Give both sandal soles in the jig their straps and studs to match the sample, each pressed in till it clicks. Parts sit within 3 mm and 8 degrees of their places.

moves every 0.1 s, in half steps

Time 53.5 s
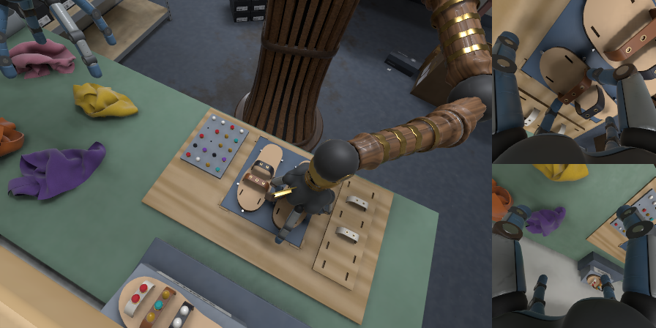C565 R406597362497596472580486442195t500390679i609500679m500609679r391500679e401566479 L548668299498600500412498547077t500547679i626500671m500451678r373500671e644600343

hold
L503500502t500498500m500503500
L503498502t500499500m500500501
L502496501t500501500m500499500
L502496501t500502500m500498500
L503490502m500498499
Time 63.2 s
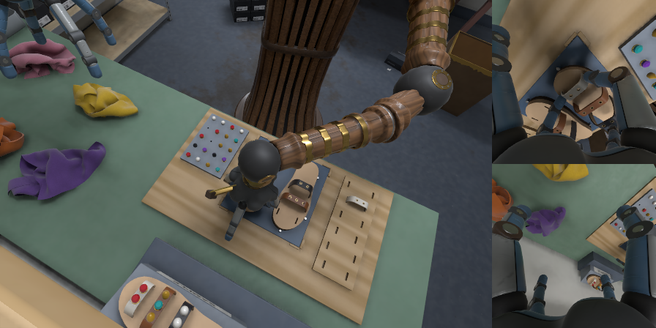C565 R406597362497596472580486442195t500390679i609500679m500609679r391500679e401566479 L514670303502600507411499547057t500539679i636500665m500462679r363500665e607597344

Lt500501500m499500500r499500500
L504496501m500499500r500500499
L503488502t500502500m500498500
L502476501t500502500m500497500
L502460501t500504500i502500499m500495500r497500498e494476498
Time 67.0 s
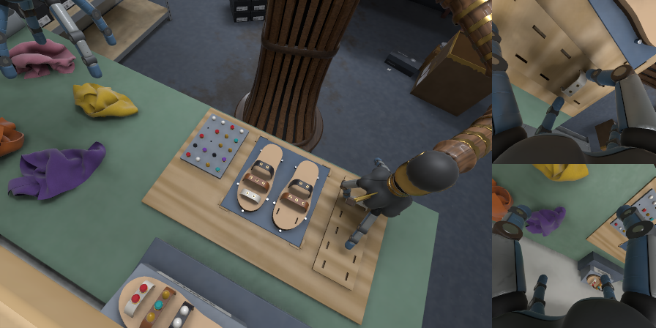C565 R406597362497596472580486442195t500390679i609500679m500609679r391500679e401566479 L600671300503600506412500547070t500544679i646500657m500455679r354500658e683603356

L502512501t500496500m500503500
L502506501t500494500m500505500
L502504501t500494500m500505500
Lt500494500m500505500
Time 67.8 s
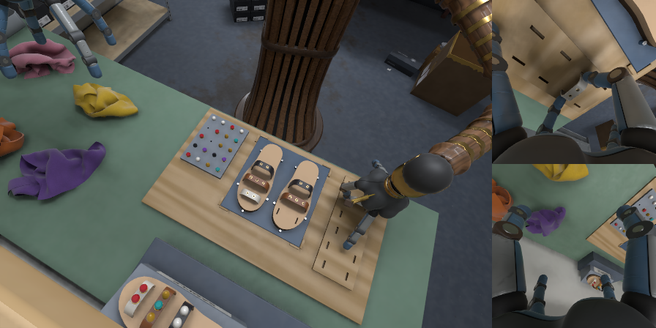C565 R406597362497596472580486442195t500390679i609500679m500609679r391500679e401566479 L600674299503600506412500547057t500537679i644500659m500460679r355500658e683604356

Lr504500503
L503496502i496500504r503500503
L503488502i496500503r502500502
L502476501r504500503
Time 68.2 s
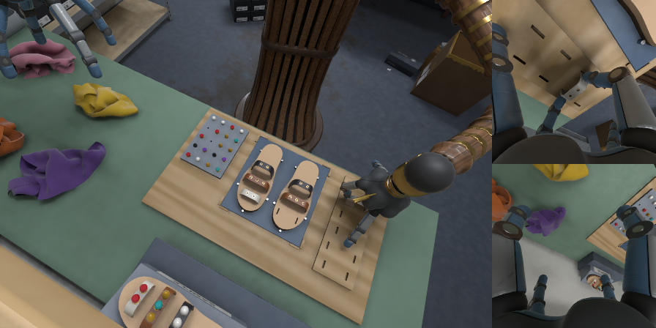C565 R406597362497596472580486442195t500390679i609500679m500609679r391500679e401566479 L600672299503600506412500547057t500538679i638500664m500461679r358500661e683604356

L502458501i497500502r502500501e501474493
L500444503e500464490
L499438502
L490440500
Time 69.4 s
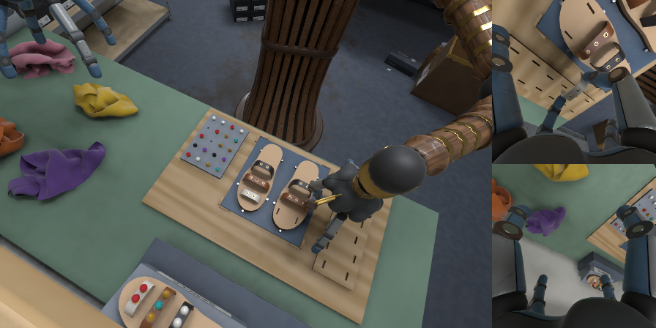C565 R406597362497596472580486442195t500390679i609500679m500609679r391500679e401566479 L570655294504600507412500547057t500538679i637500665m500461679r366500667e657592343

L412498486
L413498484
L419500486
L430502488
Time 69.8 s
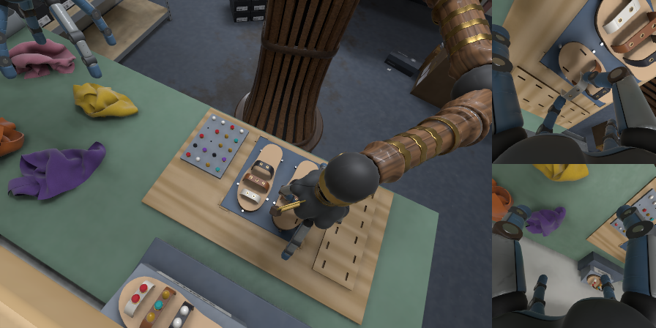C565 R405597362497596472580486442195t500390679i609500679m500609679r391500679e401566479 L548655290504600507412500547057t500538679i637500665m500461679r366500667e637591340

L449504493e442496499
L470510496e462496500
L488516498
L499520502
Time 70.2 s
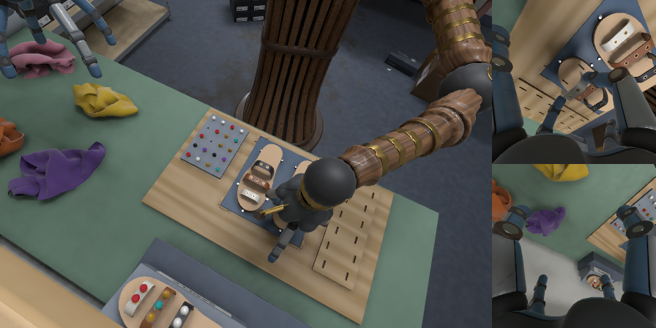C565 R406597362497596472580486442195t500390679i609500679m500609679r391500679e401566479 L542658288504600506412500547057t500538679i637500665m500461679r366500667e628590340

L502518501
L502516501
L502510501499500502500
hold
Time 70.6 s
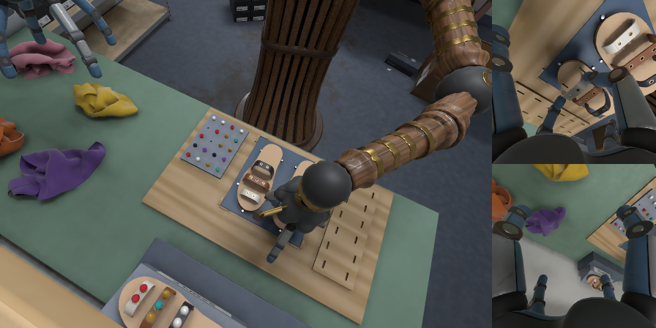C565 R406597362497596472580486442195t500390679i609500679m500609679r391500679e401566479 L542662288503600506412500547057t500538679i637500665m500461679r366500667e628593341

L503498502
L503498502
hold
hold
L502500501
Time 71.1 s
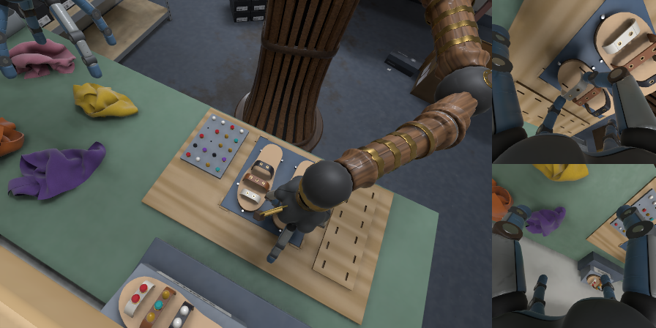C565 R406597362497596472580486442195t500390679i609500679m500609679r391500679e401566479 L542662288503600506412500547057t500538679i637500665m500461679r366500667e629593341

L502506501
L500510503501500498500
L502510504
L502508504
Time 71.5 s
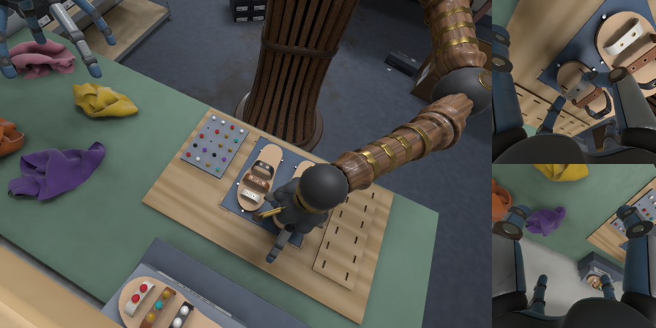C565 R406597362497596472580486442195t500390679i609500679m500609679r391500679e401566479 L542664289504600507412500547057t500538679i637500665m500461679r366500667e627594341

L503508502
L502508501
L502508501
L502508501
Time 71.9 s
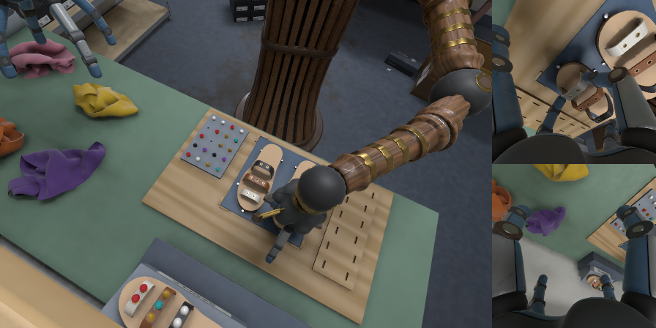C565 R406597362497596472580486442195t500390679i609500679m500609679r391500679e401566479 L542666288504600507412500547057t500538679i637500665m500461679r366500667e627595341

L503506502
L503506502
L503506502
L502508501
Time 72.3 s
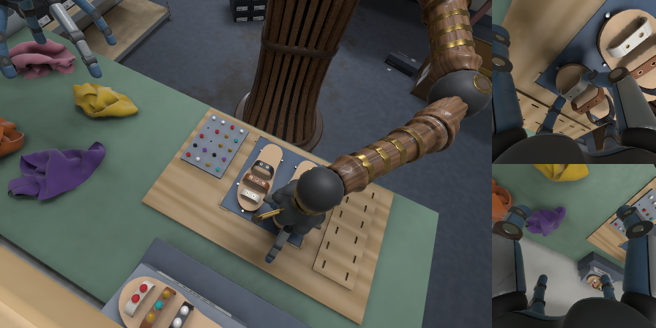C565 R406597362497596472580486442195t500390679i609500679m500609679r391500679e401566479 L542668289504600507412500547057t500538679i637500665m500461679r366500667e627596341

L502508501
L503508502
L503506502
L502506501
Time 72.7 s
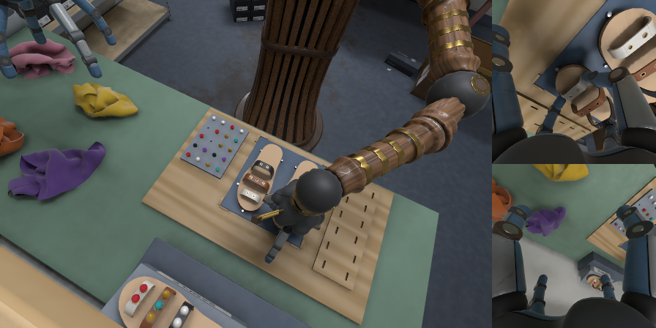C565 R406597362497596472580486442195t500390679i609500679m500609679r391500679e401566479 L542670289504600507412500547057t500538679i637500665m500461679r365500667e627597342

hold
hold
Lt500498500r496500497
L503500502t500499500m500501500r498500499
L503496502t500500499m500499500r501500500
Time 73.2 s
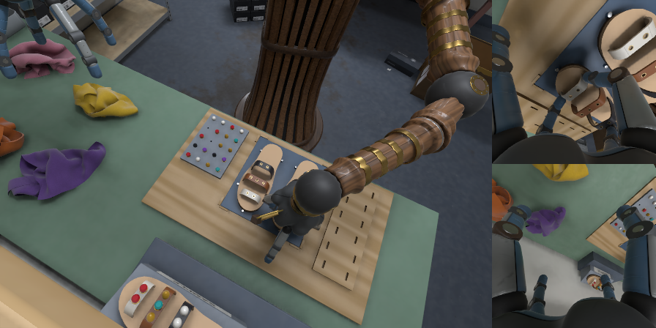C565 R406597362497596472580486442195t500390679i609500679m500609679r391500679e401566479 L541670289504600507412500547057t500538679i637500665m500461678r363500666e627597342

L503496502t500501500r501500501
L503496502t500502500m500498500r502500501e496492499
L503490502t500502500m500498500r503500503
L502480501t500504500m500496500r502500502
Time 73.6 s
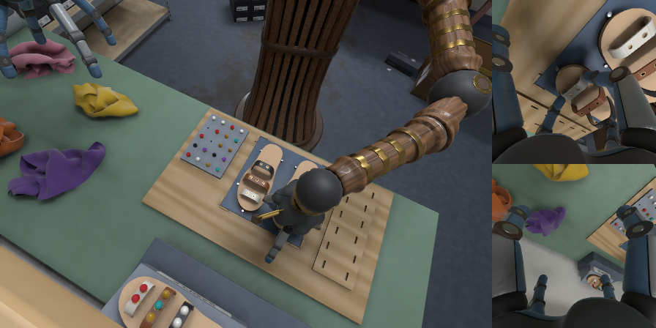C565 R406597362497596472580486442195t500390679i609500679m500609679r391500679e401566479 L542669289504600506412500547061t500540679i637500665m500459679r366500667e627596341

L502466501t500505500i503500498r497500498
L502456501i506500495r491500493
L503464502i507500494r490500492
L502478504i506500495r491500492
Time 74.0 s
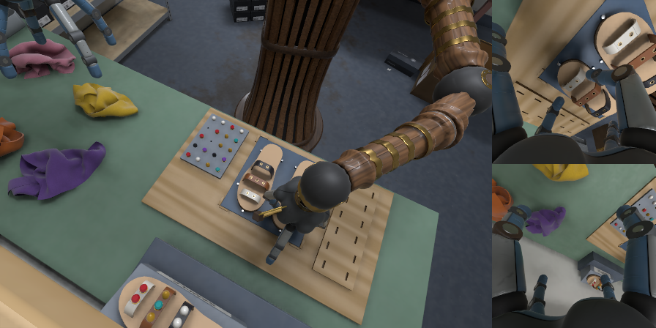C565 R406597362497596472580486442195t500390679i609500679m500609679r391500679e401566479 L542661289503600506412500547069t500545679i641500661m500456679r360500663e628593341

L502490501
L502496501i502500498r496500496
Li501500499
hold
Lm500499500
Lt500509503m500490503
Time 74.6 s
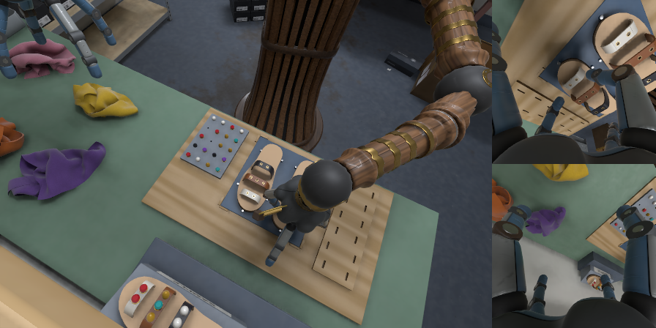C565 R406597362497596472580486442195t500390679i609500679m500609679r391500679e401566479 L542660289504600507412500547070t500545679i646500657m500456679r358500661e628592341

Lt500528506m500469506
Lt500548503m500449503
Lt500553497m500447497
Lt500534495m500463494
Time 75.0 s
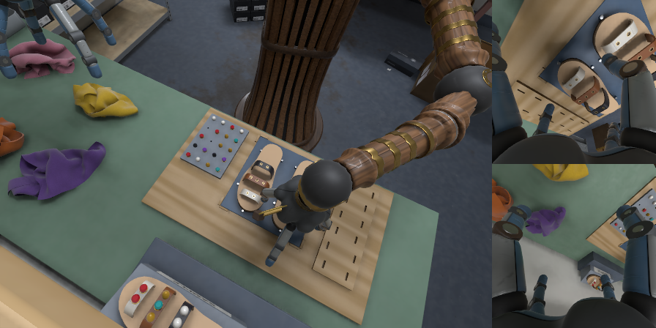C565 R406597362497596472580486442195t500390679i609500679m500609679r391500679e401566479 L542660289504600507412500547163t500592683i646500657m500409684r358500661e628592341

Lt500518496
Lt500508498
hold
hold
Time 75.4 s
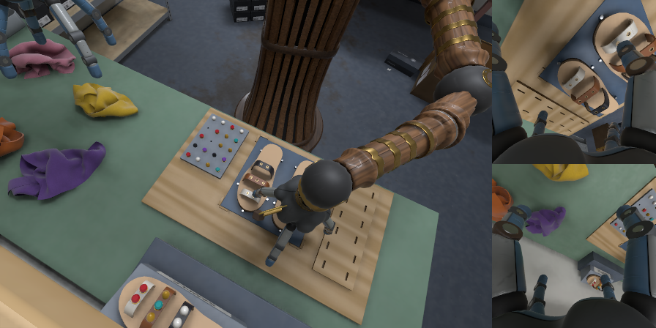C565 R406597362497596472580486442195t500390679i609500679m500609679r391500679e401566479 L542660289504600507412500547195t500611679i646500657m500391679r358500661e628592341

L503492502t500492500m500503500
L502484504t500486500m500508500
L498476506m500512500
L493470512500502500500t500491500m500511500
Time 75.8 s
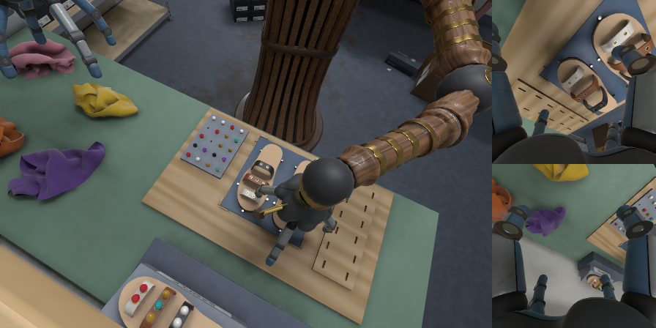C565 R406597362497596472580486442195t500390679i609500679m500609679r391500679e401566479 L541658289504600506412500547180t500599679i646500657m500399679r358500661e628591340

L486476524500504500500t500494500m500511500e490486500
L479488532499506502500t500495500m500511500e488492498
L476494537499508502500t500495500m500511500e489502501
L475496541502508501500t500494500m500511500e486502502
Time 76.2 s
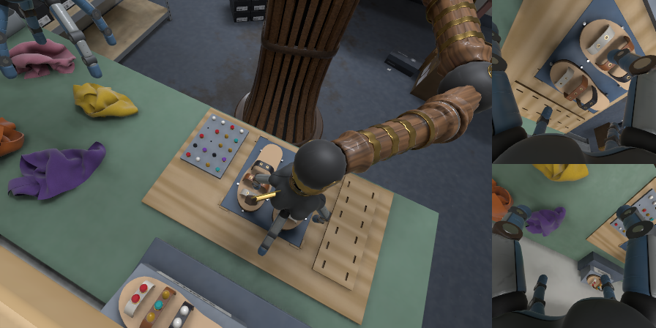C565 R406597362497596472580486442195t500390679i609500679m500609679r391500679e401566479 L537654295503600505414500551159t500592679i646500657m500413679r358500661e627589340

L473498543502508501500t500493500m500511500e483504502
L472500542499508502500t500492500m500511500
L472500542499508502500t500492500m500511500
L472498544500508500500t500492500m500511500
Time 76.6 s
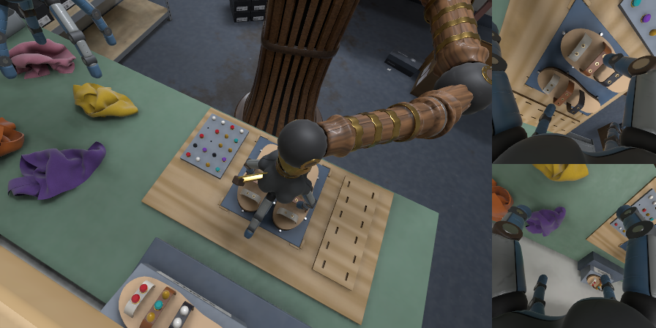C565 R406597362497596472580486442195t500390679i609500679m500609679r391500679e401566479 L530654304503600505417500556137t500582679i646500657m500426679r358500661e625590340

L472498544500508500500t500492500m500512500
L472498542500508503500t500492500m500512500
L472498542500508503500t500492500m500512500e479498501
L472498542499508502500t500491500m500512500
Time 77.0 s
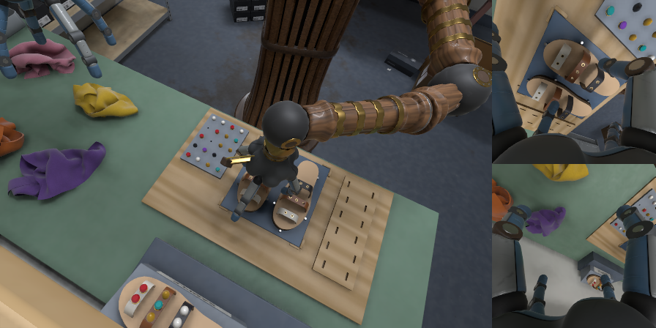C565 R406597362497596472580486442195t500390679i609500679m500609679r391500679e401566479 L523654313502600504421499561113t500572679i646500657m500440679r358500661e622591341

L473498543499508502500t500489500m500513500
L473498543500508500500t500488500m500513498
L472498542500508500500t500488500m500513492
L472498542500508503500t500487500m500512488
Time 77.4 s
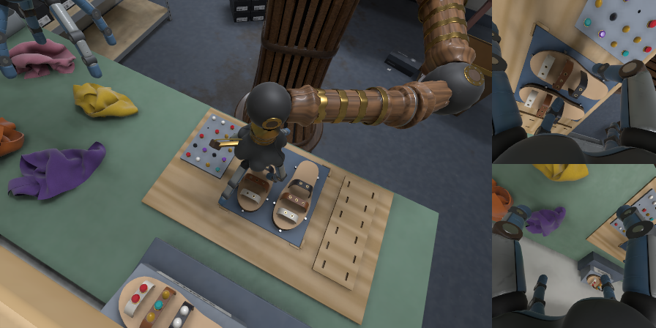C565 R406597362497596472580486442195t500390679i609500679m500609679r391500679e401566479 L517654322503600503425500566083t500558679i646500657m500455677r358500661e617591341

L473498543500508503500t500487499m500512486
L475498541500508500500t500487493m500511491
L472498542500508500500t500487488m500511495e471496505
L471498543499508502500t500489487m500510499
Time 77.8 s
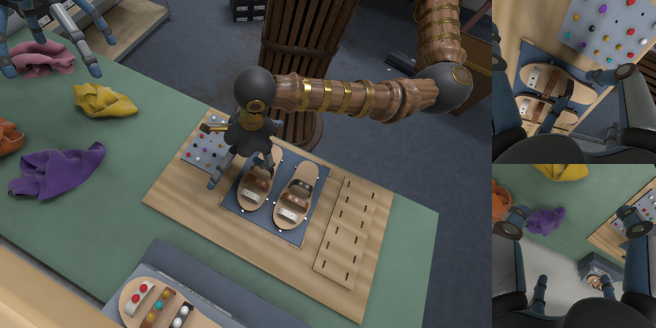C565 R406597362497596472580486442195t500390679i609500679m500609679r391500679e401566479 L510654331502600503429499570051t500541673i646500657m500470663r358500661e612592342

L473498543499508502500t500489490m500506499
L473498543499508502500t500491495m500505500
L472498542499508502500t500493498m500504500
L472498542499508502500t500495500
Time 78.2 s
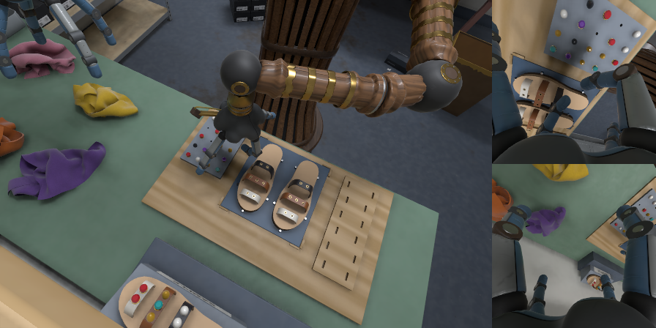C565 R406597362497596472580486442195t500390679i609500679m500609679r391500679e401566479 L503654340501600502433500575031t500528663i646500657m500477663r358500661e607592343

L472498542500508500500t500496500
L475498541500508500500t500496500e468494508
L473498543500508503500t500499499
L472498542500508503500t500499499i497500503m500502499r497500498
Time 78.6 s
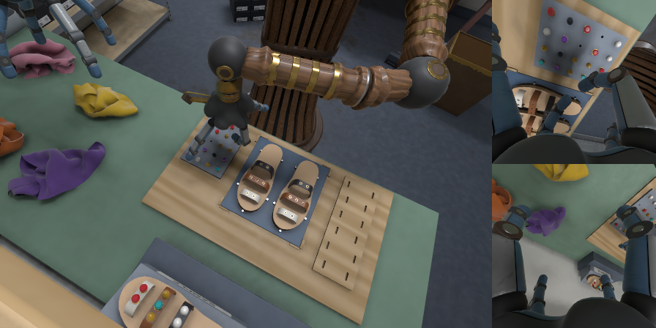C565 R406597362497596472580486442195t500390679i609500679m500609679r391500679e401566479 L498654348501600501438500578025t500524663i646500657m500479663r358500661e601592345

L472498542499508502500t500498500i501500500m501500500r496500496
L472498542499508502500t500499500i499500501m500502499r497500497
L473502543499508502500t500499500i497500503r501500501
L476508540499508502500r505500504
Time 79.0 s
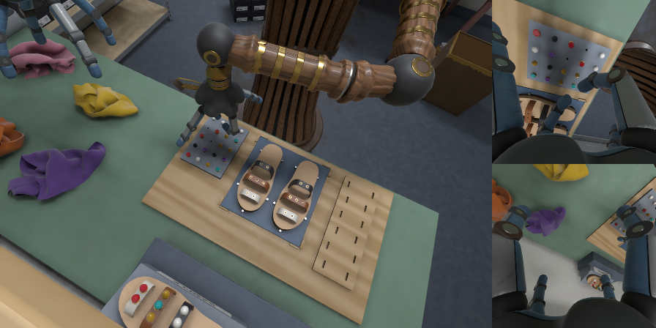C565 R406597362497596472580486442195t500390679i609500679m500609679r391500679e401566479 L490655358500600501443500582023t500523663i643500660m500480662r355500659e594593347

L479520532i503500497m500500499r499500499e473506512
L484534526500504500500t500498501m500498501
L492544517t500498500m500498501
L498552509i505500496
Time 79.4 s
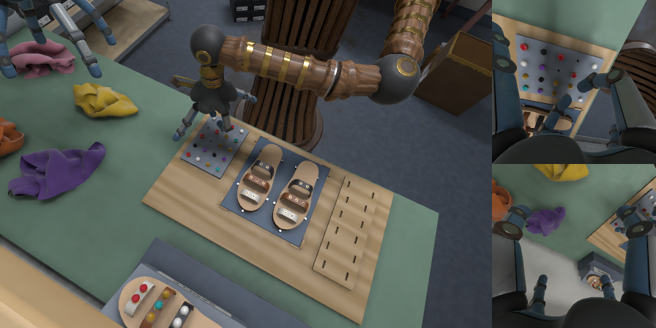C565 R406597362497596472580486442195t500390679i609500679m500609679r391500679e401566479 L486660364501600500446500584022t500522663i642500661m500480662r356500659e589596350

L500546503500500503500
L502536504i503500497e499518504
L503522502
L502508501
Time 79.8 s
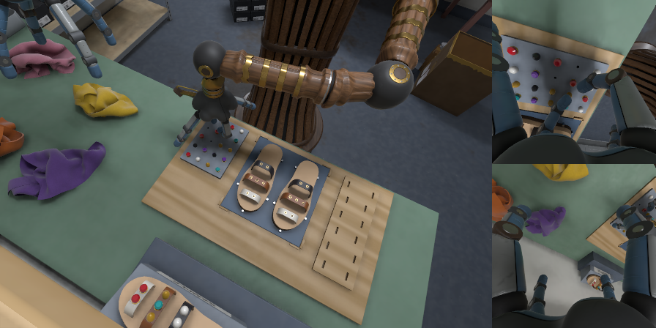C565 R406597362497596472580486442195t500390679i609500679m500609679r391500679e401566479 L486671364500600501446499584022t500521663i646500657m500479663r355500658e590600350

L503502500
hold
hold
hold
